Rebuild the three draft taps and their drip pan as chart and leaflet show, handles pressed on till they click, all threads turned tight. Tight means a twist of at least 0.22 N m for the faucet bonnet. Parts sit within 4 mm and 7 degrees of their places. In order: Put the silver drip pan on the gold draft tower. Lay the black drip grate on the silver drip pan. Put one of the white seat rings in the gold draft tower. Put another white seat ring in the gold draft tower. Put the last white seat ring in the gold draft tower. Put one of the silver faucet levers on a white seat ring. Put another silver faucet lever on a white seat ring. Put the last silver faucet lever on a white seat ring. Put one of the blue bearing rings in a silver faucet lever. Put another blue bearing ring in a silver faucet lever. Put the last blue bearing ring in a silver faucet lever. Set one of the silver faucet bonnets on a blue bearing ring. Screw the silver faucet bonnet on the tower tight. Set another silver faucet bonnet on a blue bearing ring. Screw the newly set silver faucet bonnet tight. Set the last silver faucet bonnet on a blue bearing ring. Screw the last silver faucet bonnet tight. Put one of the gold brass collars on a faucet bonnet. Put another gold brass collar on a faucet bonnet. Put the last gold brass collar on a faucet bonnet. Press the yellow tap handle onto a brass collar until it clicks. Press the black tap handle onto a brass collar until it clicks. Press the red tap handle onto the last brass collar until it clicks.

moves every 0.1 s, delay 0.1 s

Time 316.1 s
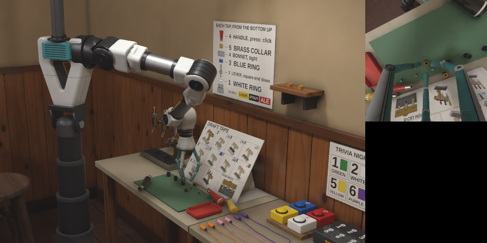C515 R501707768500600500535500594029t500479700i518510700m482510700e511577698

R498515500
R498531501
R498536501
R499528500500500500500
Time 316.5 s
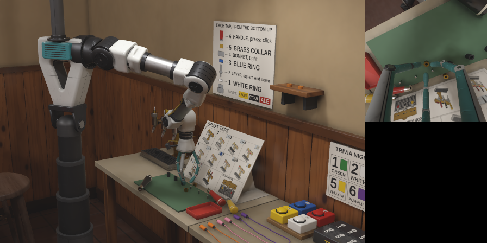C515 R501712768500600500535500594029t500479700i518510700m482510700e511581699

R499515500
hold
hold
Rt500503500i497498500m504498500
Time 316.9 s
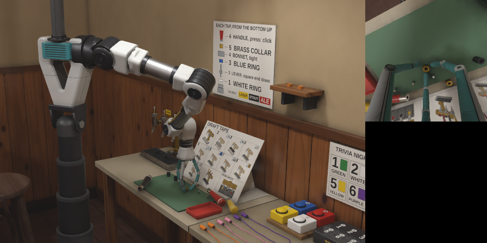C515 R501719769500600500535500594029t500479700i518510700m482510700e510586701

Rt500506500i495497500m506497500
hold
Rt500506500i495497500m506497500
Rt500506500i495497500m506497500
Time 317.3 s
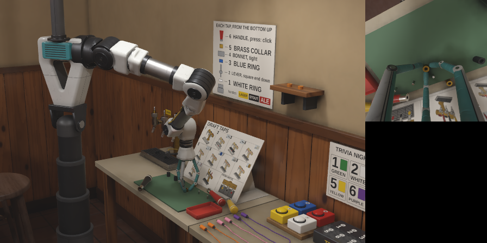C515 R501719769500600500535500594019t500484700i514508700m487508700e510586701

Rt500506500i495497500m502499500
Rt500503498i496498498m505497497
Rt500504498i494496497m507495497
Rm508495497
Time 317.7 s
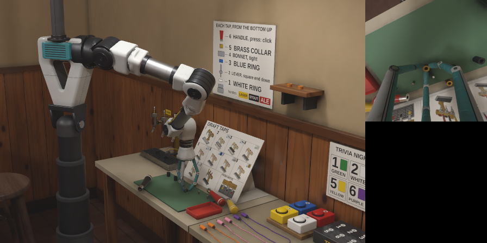C515 R501719769500600500535500594015t500486700i512507700m488507700e510586701

Rm506496498
Ri494497498
hold
hold
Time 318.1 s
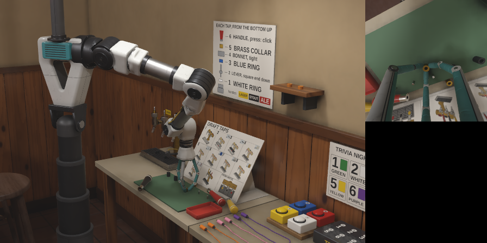C515 R501719769500600500535500594014t500486700i512507700m489506700e510586701

R496480505
R493462513500499500500
R488452528500497500500
R482453541500495500500e505498514
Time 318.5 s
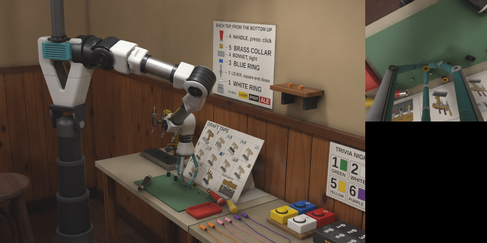C515 R500712771500600500534500594014t500486700i512507700m489506700e511584700

R479456550500494500500
R478457553499494500500
R478458553499495500500
R477457554500495500500
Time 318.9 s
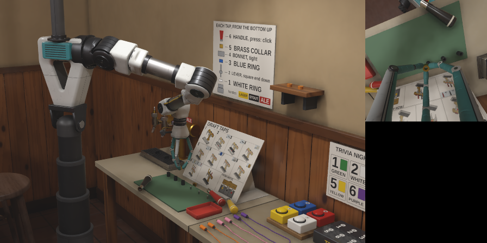C515 R493697788500600500528500596014t500486700i512507700m489506700e512585706

R477457554500494500500
R477457554500494500500
R478458554500494500500
R478458554500494500500
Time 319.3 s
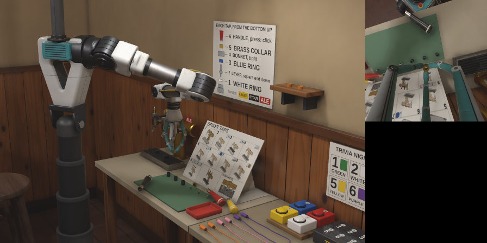C515 R486683807500600500522500598014t500486700i512507700m489506700e513592720

R478457553500494500500
R478457553500494500500
R477457553500495500500
R477458554500495500500e491498559
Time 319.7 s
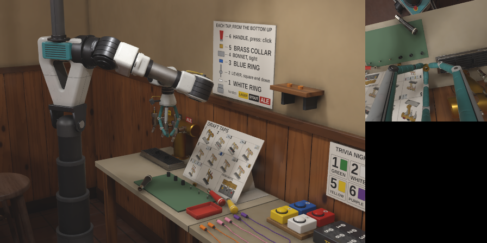C515 R479669826499600500515500599014t500486700i512507700m489506700e512597738

R478459555500494500500
R481461557500494499500
R485466560500494499500
R490472563500494500500
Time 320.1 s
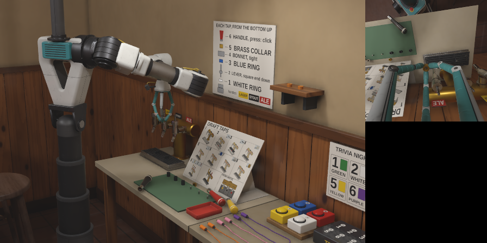C515 R472655845500600500508501600014t500486700i512507700m489506700e508596759

R497481566501494500500m506498498
R502488568501494500500
R507494569501494499500
R508497565501495499500
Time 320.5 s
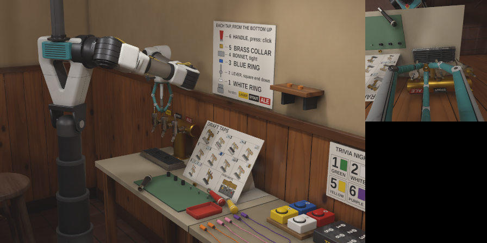C515 R472649868499600499501501600014t500486700i512507700m489507700e500593780

R506498545501496499500
R503498523
hold
hold
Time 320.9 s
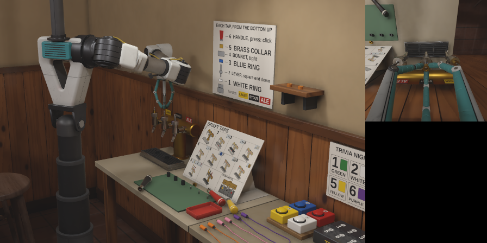C515 R474649883500600499497501600014t500486700i512507700m489507700e491589793

hold
hold
R498509499
R497517498e500505498
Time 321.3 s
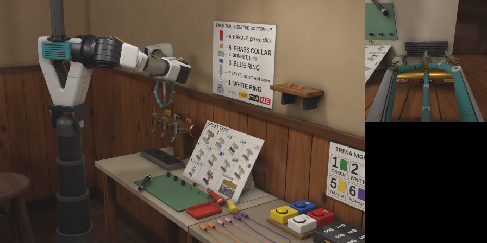C515 R474649883500600500496500600014t500486700i512507700m489507700e491589793

R498523498m505496498
R498521499
R498518499
R498513499
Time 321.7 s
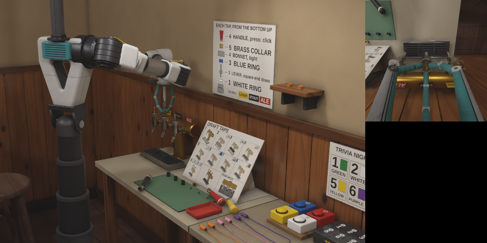C515 R474657883500600500497500600014t500486700i512507700m489506700e491591793

R498508499
hold
hold
hold
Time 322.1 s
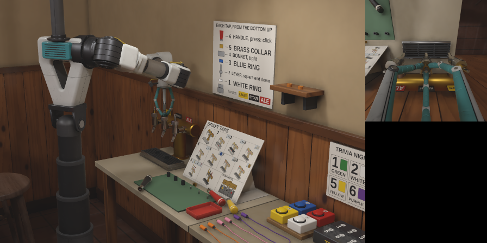C515 R474660883500600500496500600014t500486700i512507700m489506700e490593792

hold
Rt500502499i497498499m503498499
Rt500501500i500500501m500500501
Rt500499500i501501500m499501500
Rt500498500i502501500m499501500
Rt500497500i502501499m498501499
Rt500497500i502501500m497501500
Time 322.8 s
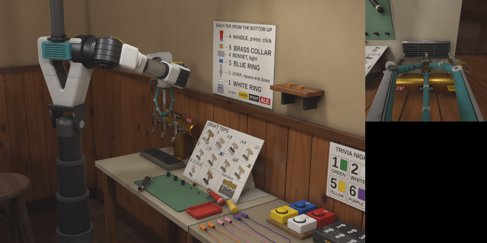C515 R474660883500600500496500600018t500484700i514508700m487507700e490593792

Rt500496500i504502500m495503500
hold
hold
hold
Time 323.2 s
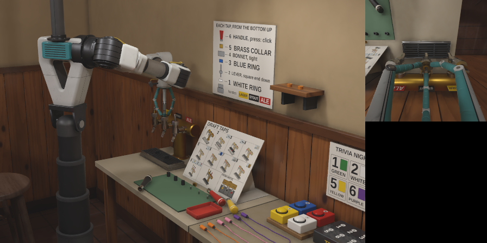C515 R474660883500600500496500600028t500480700i518510700m482510700e490593792

R499489499
R499472498
R499463488500503500500m500500499
R498468469499507500500
R499481450499512500500
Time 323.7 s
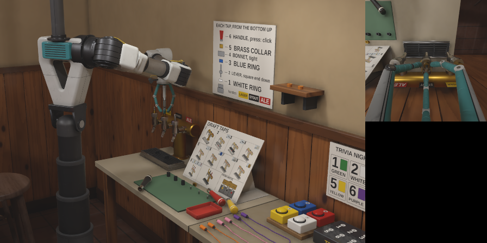C515 R474653882500600500497500600028t500480700i518510700m482510700e492591792

R500492439499514501500e531504454
R502499436499516501500e534496448
R505507436498517501500e531494447
R509516439497517501500
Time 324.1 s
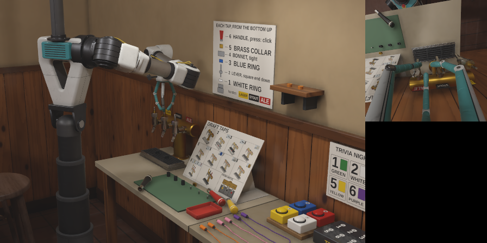C515 R474649864500600500512500599028t500480700i518510700m482510699e502591777

R514524443497517502500
R518531447498517502500
R522535451498516501500
R524538454498516501500
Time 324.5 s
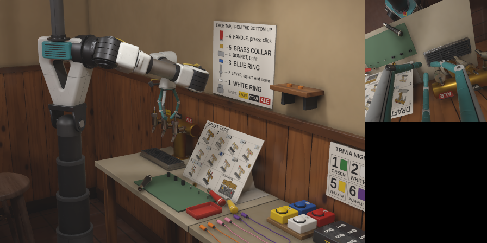C515 R479656843498600498533503595028t500480700i518510700m482510699e510592758

R525540456498516500500
R526541457499516500500
R525541457499515500500
R526541457499515501500
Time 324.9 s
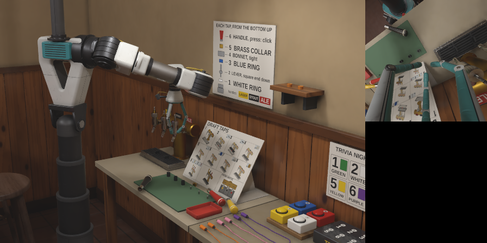C515 R488670828497600496550505586028t500480700i518510700m482510699e513594742

R526541457499515501500
R526541457499516500500
R525540457499516500500
R526540457499516500500
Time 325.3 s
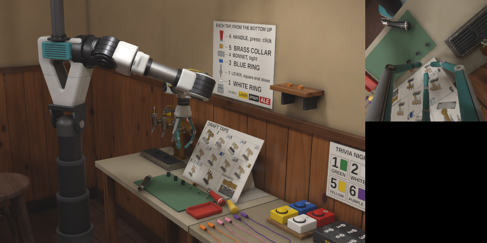C515 R497685813495600496565507576028t500480700i518510700m482510699e513593727

R526540457499516500500
R526541458499515500500
R526541457499515500500
R521533465499513500500
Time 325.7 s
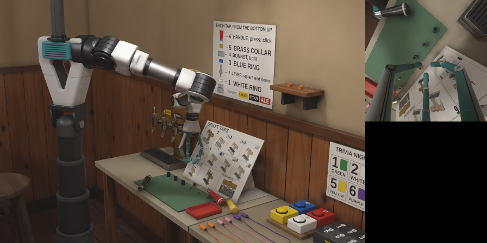C515 R506699798494600495578508562028t500480700i518510700m482510699e513592717

R512519478
R504507491
hold
hold
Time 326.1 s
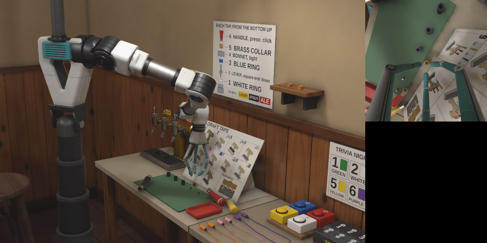C515 R512708789493600495585509553028t500480700i518510700m482510699e512591712

hold
R498515500
R497531500
R496536500
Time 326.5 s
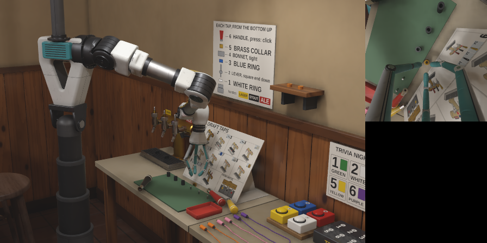C515 R512709789493600495585509553028t500480700i518510700m482510699e512592713

R497528500
R498515500
hold
hold
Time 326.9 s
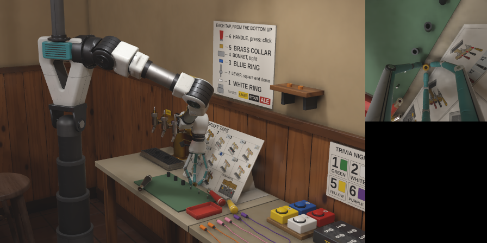C515 R511720789493600495585509553028t500480700i518510700m482510699e510598716

Rt500503500i496498499m502499500
Rt500505500i494497499m504498500
Ri495497500
Rt500506500i496498500m504498500
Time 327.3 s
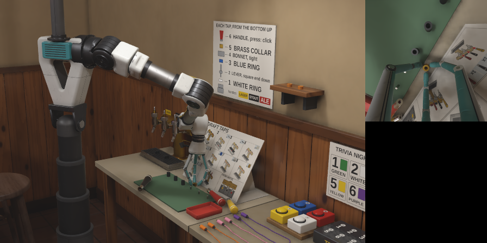C515 R511720789493600495585509553024t500481700i515508699m484509699e510598716

Rt500507499i496498500m504498500
Ri495497500m504498500
Rt500507499m504497500
Rt500504499i497498499m503498499
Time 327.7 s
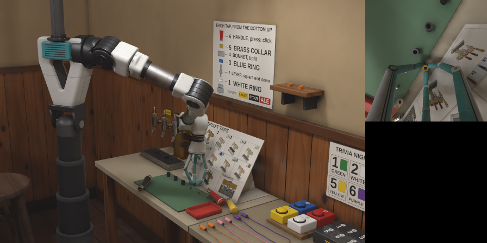C515 R511720789493600495585509553016t500484700i511506700m487508700e510598716

Rt500506498i495497497m505497498
hold
Ri495498498
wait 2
R499482504500499500500
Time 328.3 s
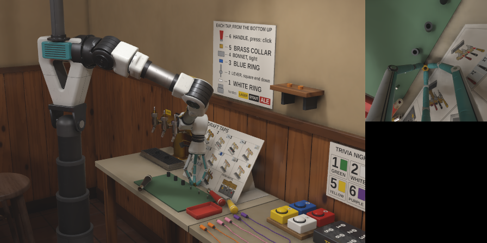C515 R511720789493600495585509553014t500485700i510505699m488507700e510598716

R498464510500496500500
R494450521500491500500
R490447529500486500500
R486448536500483500500
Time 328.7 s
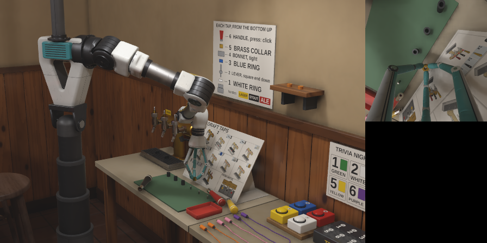C515 R511711793493600495582509556014t500486699i510506699m487507700e511595715

R485449540500482500500
R484450540500481500500
R484450540500481500500e504497530
R484449540500481500500
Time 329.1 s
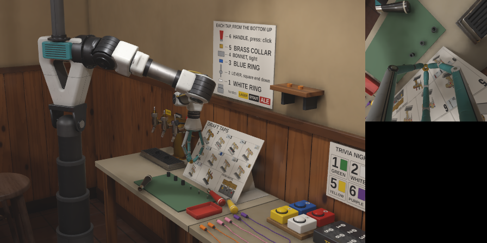C515 R507694805494600494569508572014t500486699i510506699m487507700e513594722

R485449540499482500500
R484449540499482500500
R484450540500482500500
R484450540500481500500
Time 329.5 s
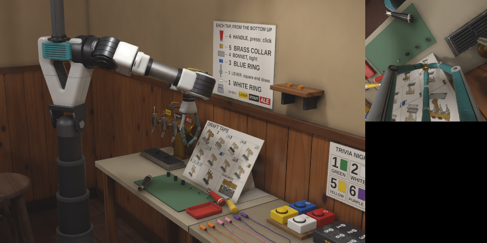C515 R502677819495600492551509585014t500486699i510506699m487507700e514593734

R484450540500481500500t500503499i494498498m506497497
R484451541500481500500
R483454543500481500500
R482460547500480500500m506497498
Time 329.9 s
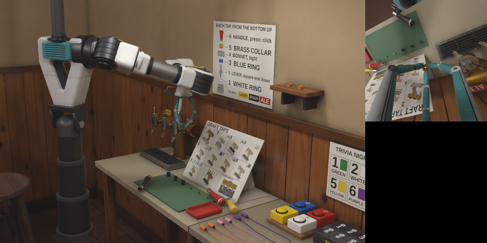C515 R497660833497600492531509595014t500486699i510506699m488508699e513591749

R480467551500480500500
R479479556500480500500e480492558
R479489555500482499500e478491555
R484495539500488499500e483494538
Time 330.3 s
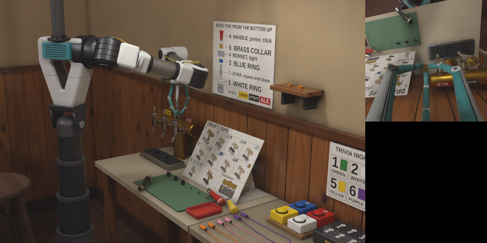C515 R491649851498600491507509599014t500486699i510506699m488508699e508589768

R491497520
hold
R499499499501499500500
R499499499
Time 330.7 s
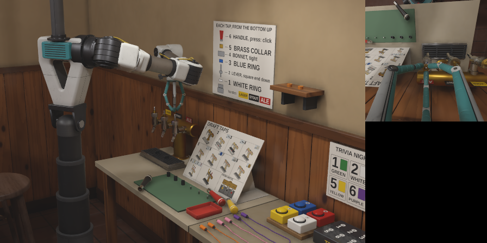C515 R487648861500600491497509600014t500486699i510506699m488508699e503587778

hold
hold
R498508499
R497516498
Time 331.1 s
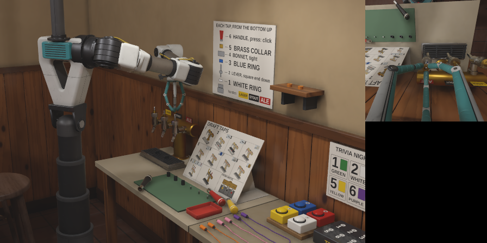C515 R488648861500600491496509600014t500486699i510506699m488508699e503587777

R497522498
R498521499
R498517499
R498513499
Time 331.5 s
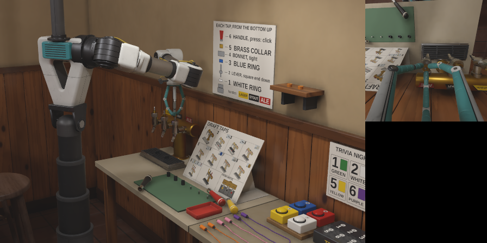C515 R487655861500600491496509600014t500486699i510506699m488508699e503590777

R498507499
R499503500
hold
hold
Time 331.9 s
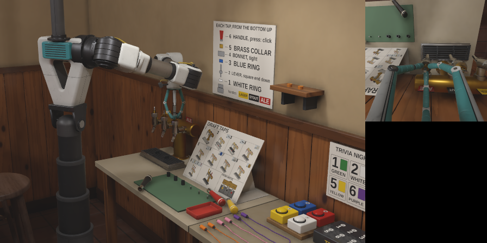C515 R487658861500600491496509600014t500486699i510506699m488508699e502592776

hold
hold
hold
Rt500502500i497498499m504498499
Rt500501500i499500500m501500500
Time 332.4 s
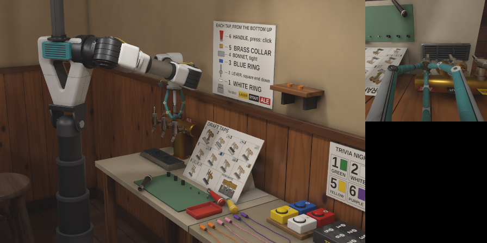C515 R487659861500600491496509600014t500486699i510506699m488508699e502592776

Rt500499500i501500500m499500500
Rt500498500i501501500m499501500
Rt500497500i502501500m498501500
Rt500497500i502502500m498501500
Rt500496500i506503500m496502500
Rm498501500
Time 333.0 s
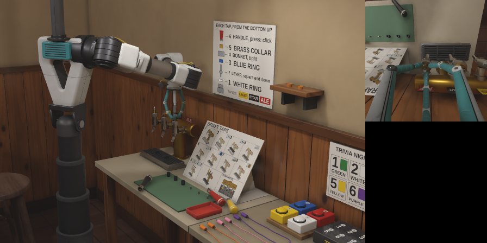C515 R487658861500600491496509600020t500482700i513508700m485509699e502592776

Rm498501500
hold
R499492498
R500476495
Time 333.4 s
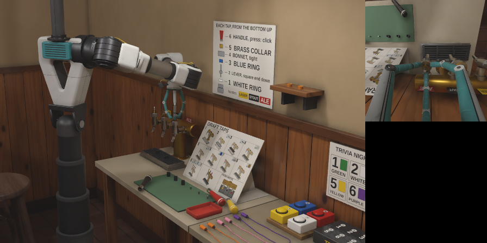C515 R487658861500600491496509600028t500479700i517510700m483510699e502592776

R504469487t500496500i504502500m496502500
R511482469t500490500i509505500m492505500
R518503453t500490500i509505500m491505500
R523517443500499500500
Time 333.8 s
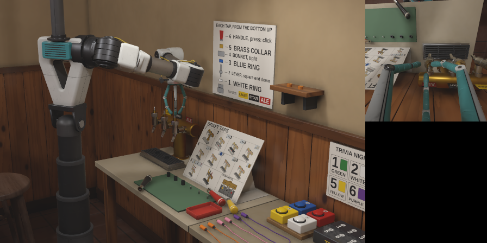C515 R489651857500600492496508600036t500475700i521512700m479512699e505589773

R524521440
R523522440e518496438
R523522440500499500500
R523523441
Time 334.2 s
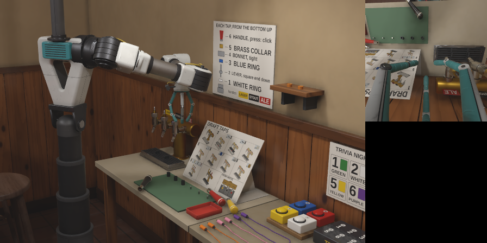C515 R498658837500600492495508600050t500469700i527515700m473516699e512590752

R523523440
R523523441500499500500
R523522440
R523523440500499500500
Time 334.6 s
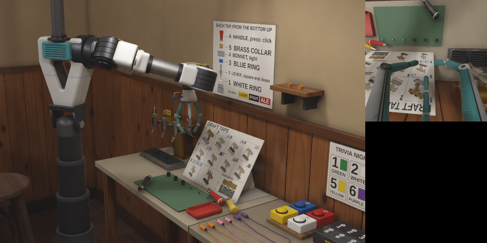C515 R506667817501600492494508600050t500469700i527515700m473516699e516586731

R523522440
R523523441500499500500
R523522441
R523523441500499500500
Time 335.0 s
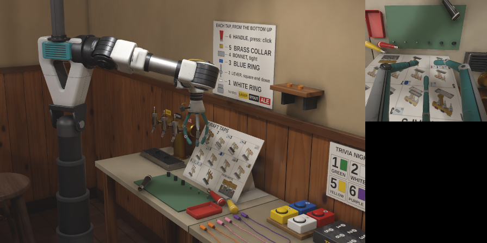C515 R514675796500600492493508599050t500469700i527515700m473516699e515579713

R524522440500499500500
R524523440
R524522440500499500500
R523523440
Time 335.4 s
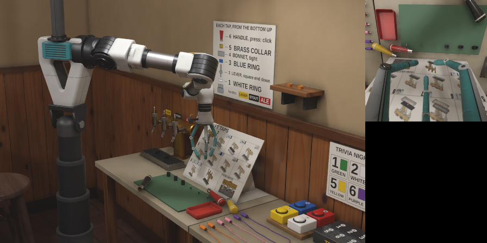C515 R523683776500600493492507599050t500469700i527515700m473516699e513570699

R523522441500499500500
R523522440
R524522440
R524522440501499499500
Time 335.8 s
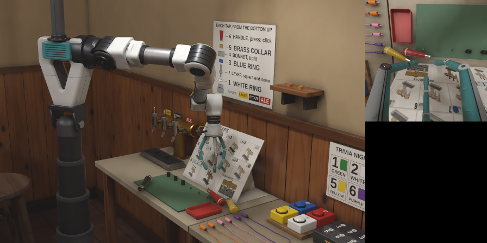C515 R531692755500600492491508599050t500469700i527515700m473516699e511561692

R524523440
R524522440
R524522441500499500500
R523522441
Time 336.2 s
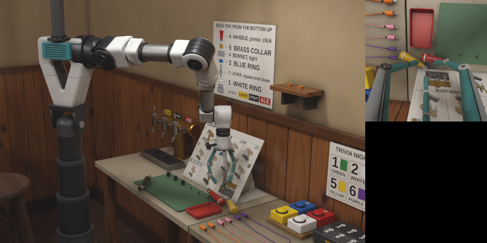C515 R540700735500600493490507599050t500469700i527515700m473516699e509556688

R520520448
R513512466500499499500
hold
hold
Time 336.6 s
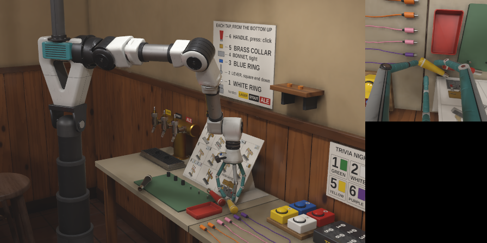C515 R548707717500600493489506599050t500469700i527515700m473516699e509557688

hold
hold
hold
hold
hold
